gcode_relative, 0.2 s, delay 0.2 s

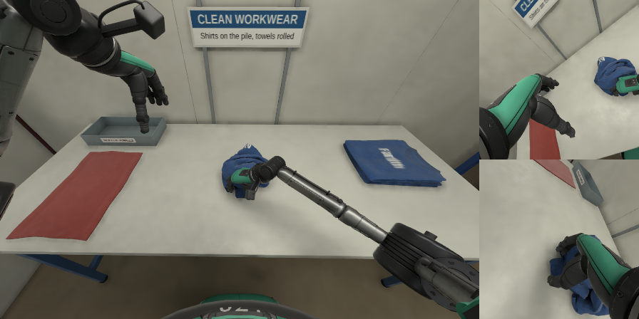R 474 -2 846, 1 -1 -100, 53 85 0, 58, tips 15 11 125, 24 84 125, 6 84 125, -10 40 66, -22 39 60. L 442 190 1214, 0 0 -100, -100 0 0, 96, tips 15 12 123, 21 -106 124, 4 -106 125, -13 -107 122, -28 -104 102. Base. Head 0 43. Camera 98 0 1408, 71 0 -71, 0 -100 0

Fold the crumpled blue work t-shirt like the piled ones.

T1 G91 G1 X1.9 Y0.5 Z-2.2 A-0.1 B-0.1 C6.4 S58.2
